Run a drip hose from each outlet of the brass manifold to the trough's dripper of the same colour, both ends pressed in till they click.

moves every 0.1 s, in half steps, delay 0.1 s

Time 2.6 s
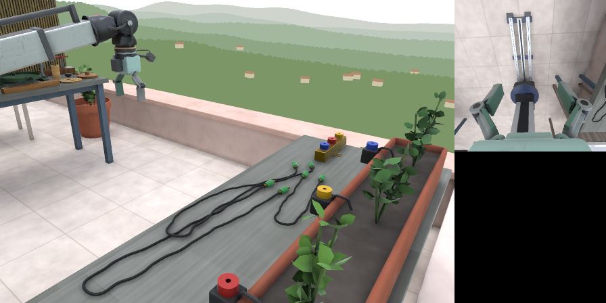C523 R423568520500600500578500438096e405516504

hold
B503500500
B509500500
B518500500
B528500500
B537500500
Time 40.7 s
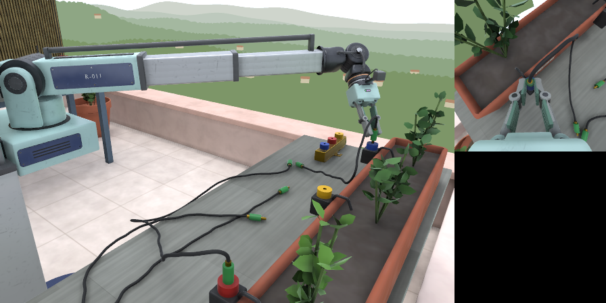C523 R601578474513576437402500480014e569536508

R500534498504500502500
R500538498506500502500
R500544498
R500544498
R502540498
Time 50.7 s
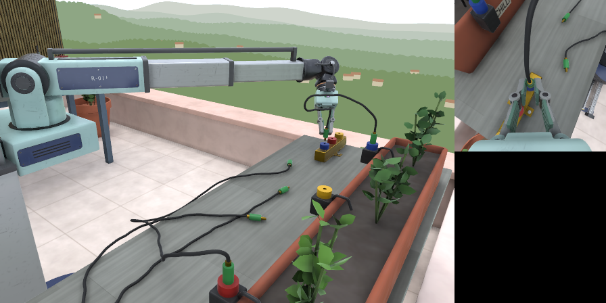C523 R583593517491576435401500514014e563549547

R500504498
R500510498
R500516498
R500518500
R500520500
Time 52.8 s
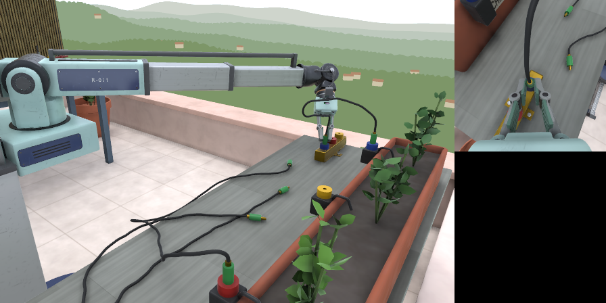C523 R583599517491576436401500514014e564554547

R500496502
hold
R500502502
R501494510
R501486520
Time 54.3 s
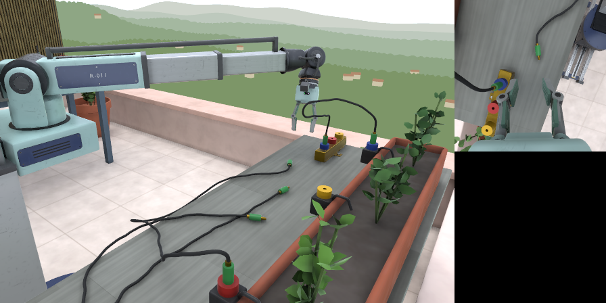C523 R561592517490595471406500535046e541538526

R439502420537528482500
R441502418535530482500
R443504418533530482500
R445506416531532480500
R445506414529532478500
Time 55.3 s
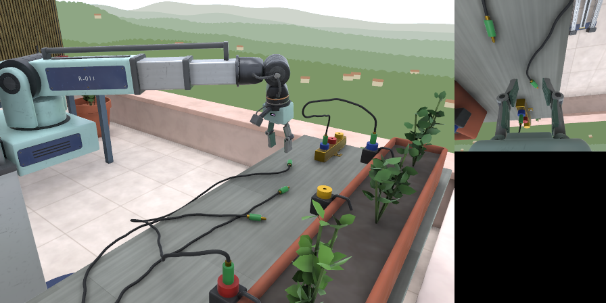C523 R538594482517597516432500573046e501540473

R453508413518538475500
R453508413518540475500
R455508413516540475500
R457508413512540473500
R459508415510540475500
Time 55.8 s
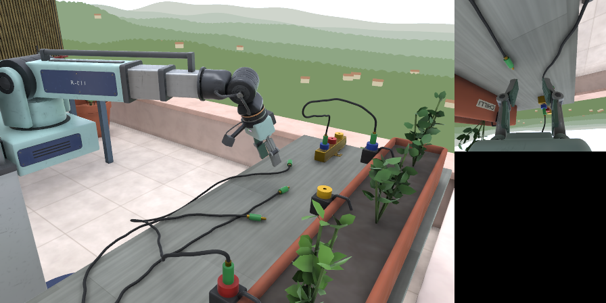C523 R528596464540589521455499589046e479545457

R459510415508542474500
R461510415507544476500
R461510415505544476500
R465512416503544476500
R465512416501544478500
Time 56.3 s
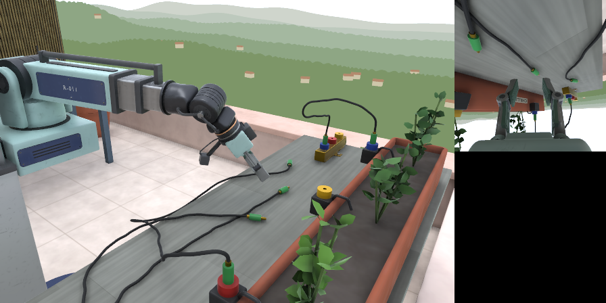C523 R520598446560579510484499599046e461552449

R469512416499544480500
R471514418499544482500
R479514425497534486500
R484514439499524490500
R493512457
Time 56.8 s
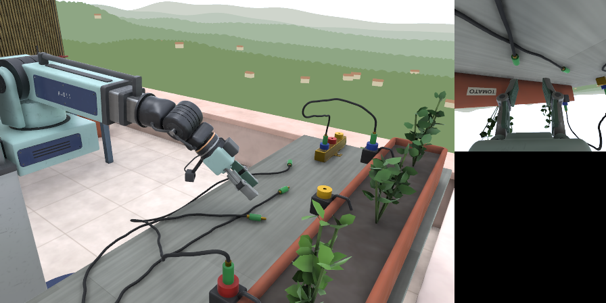C523 R514600429571570491513499599046e451558445

R497510478
R500508492
R500506498
hold
hold
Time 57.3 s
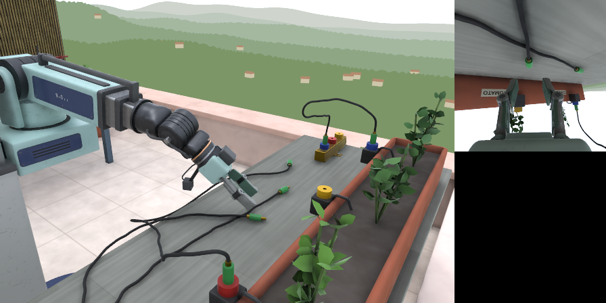C523 R513602425571569488517499599046e451560443

hold
R506516498498502498487
R510536497498502498484
R510552497498502496500
R508558497
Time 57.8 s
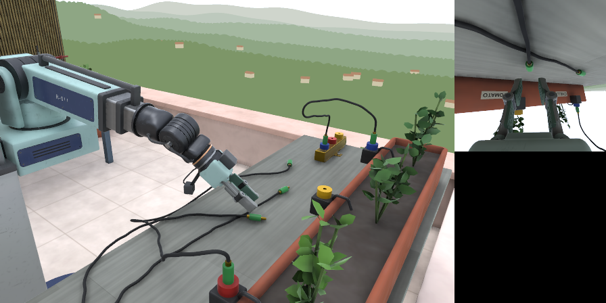C523 R515607424572568487518500598030e452564443

R504546498
R502532500
R500516500
hold
R500502500
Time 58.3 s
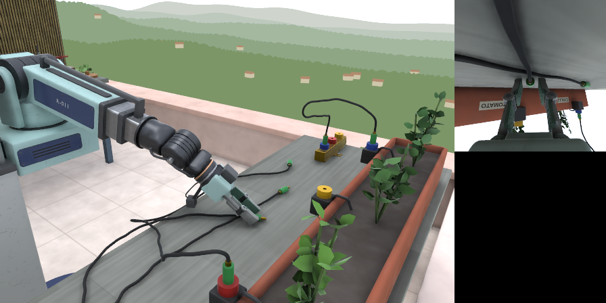C523 R515614424573568487518500598030e452569443

R500500500498500500470
hold
hold
hold
hold
hold
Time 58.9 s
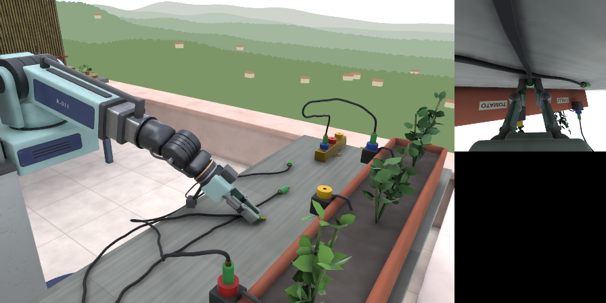C523 R515614424573567486518501598014e452569444

hold
hold
R500488500
R502478500502498502500
R508466497502488508500
R517464491503478516500
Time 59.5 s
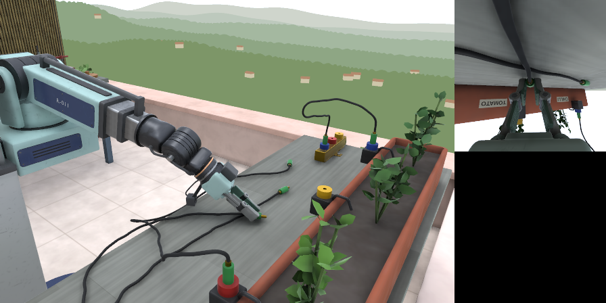C523 R515611424572569488516501599014e453567443

R521464487503468524500
R523466487502464528500
R523468489500462530500
R523468489498462530500
R521468489496462530500
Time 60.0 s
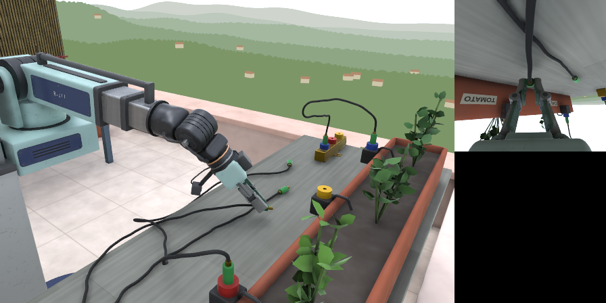C523 R520603422558581505491501600014e465555432

R521468489496462530500
R523470489494462530500
R523470489492462530500
R523470489490462527500
R523468491488462527500
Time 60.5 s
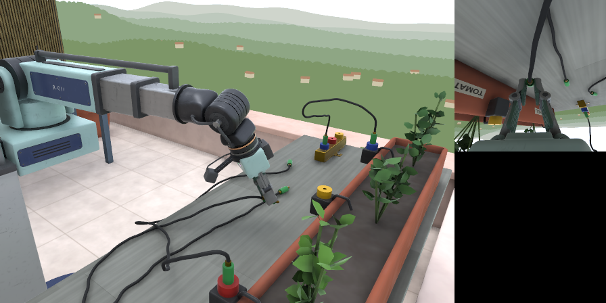C523 R524597420537592513464501593014e482545424

R522470493488462527500
R525470492486462527500
R523472491484462527500
R523470491482462525500
R522470493481460523500
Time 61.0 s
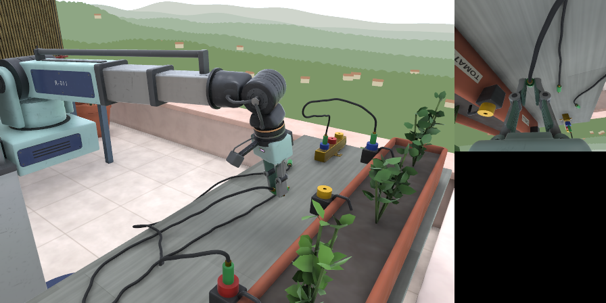C523 R529591418515598511440500580014e498536423

R522472493481462523500
R524472493479462521500
R524472493477462521500
R522472493477462519500
R522472493475462518500
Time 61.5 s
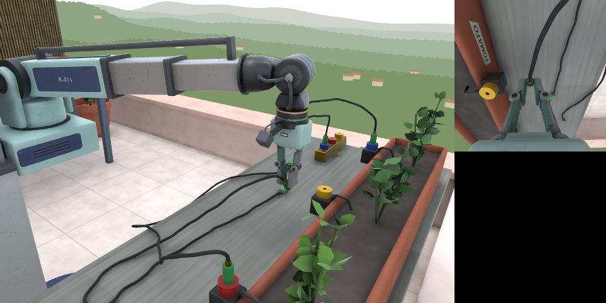C523 R534585417499600497420501560014e512530428

R523472491475462516500
R522472493473462514500
R523474491473462512500
R522474493471462512500
R523476491471462510500
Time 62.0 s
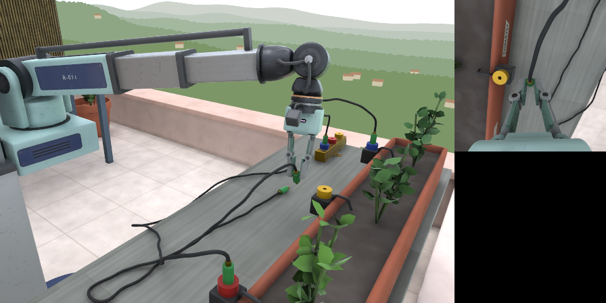C523 R539579415492597477406500535014e520527436

R523476491471462508500
R525478492470462506500
R525478490470462504500
R525480490470462504500
R525482488470462502500
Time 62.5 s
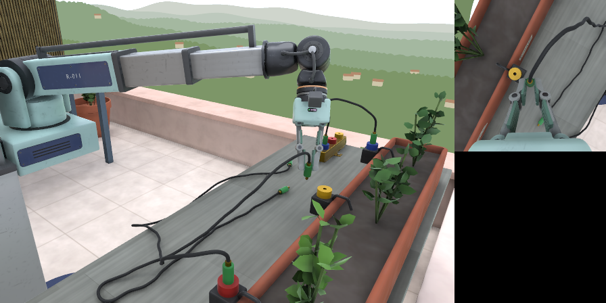C523 R544574413497589455400500508014e522527445

R525484486470462500500
R525488486470462498500
R525496486474466496500
R525504486478472497500
R517510489
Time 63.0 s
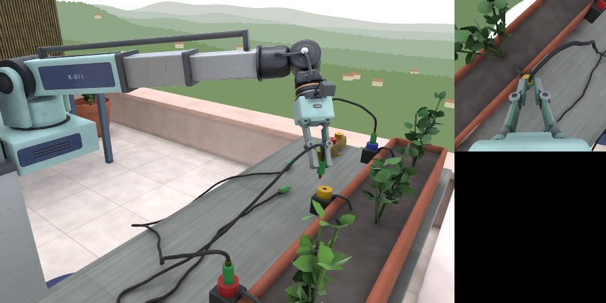C523 R549573410511579439402500483014e519530451

R508512493
R502510498
hold
hold
hold
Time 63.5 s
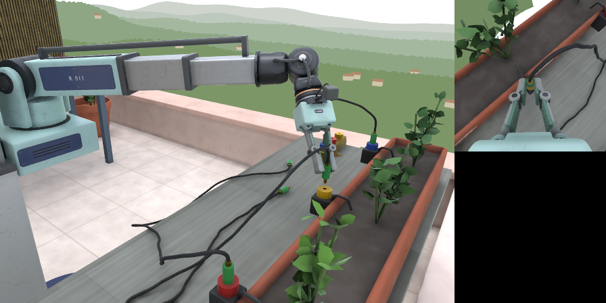C523 R550574409513577437402500479014e518533451

R500500500
R500502498
R500508496
R500516496
R500520496
R500522498
R500522500
R500524500
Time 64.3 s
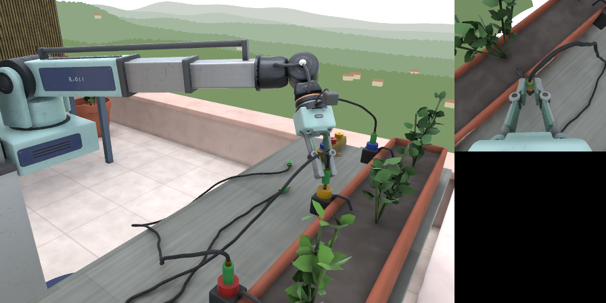C523 R550578408513577437402500480014e519536450

R500526500
R500532500504500502500
R500534498
R500538498506500502500
R500536498
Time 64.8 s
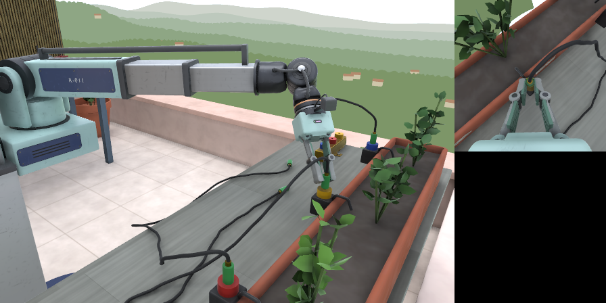C523 R550580408514576437402501479014e518539451

hold
R500518498
R500506498506500502500
R500500498504500502500
R500496500
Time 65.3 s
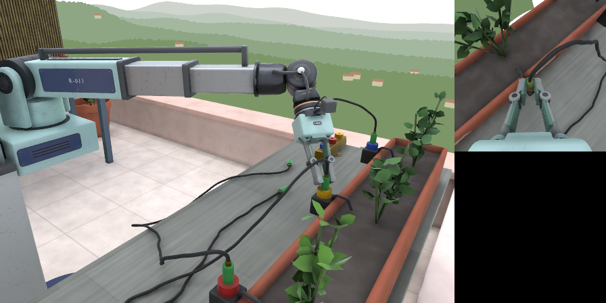C523 R550581408514576437402500479014e518538450

R500494500
R500494500500500500500
hold
hold
R500494500498500500532
hold
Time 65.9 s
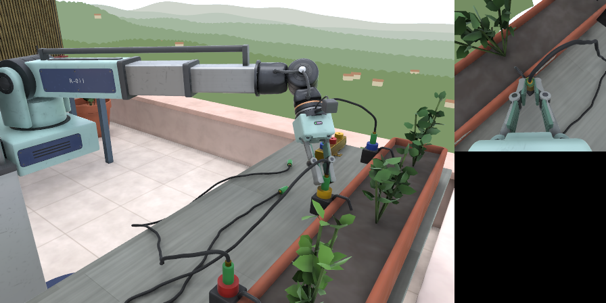C523 R550581408513577438402500479014e518538450

hold
hold
hold
hold
R500500502
R497496510
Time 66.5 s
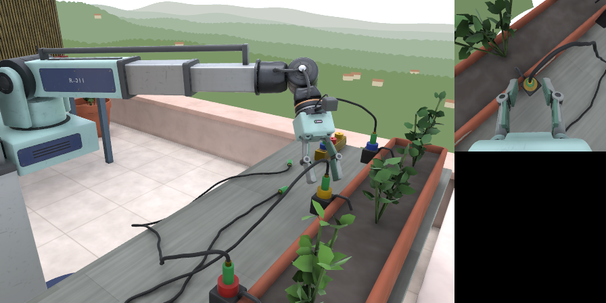C523 R550580408513576437402500479046e518537451

R495488520502500500500
R493480542506502500500
R492478562514504503500
R491488578524508503500
R491500584536510506500
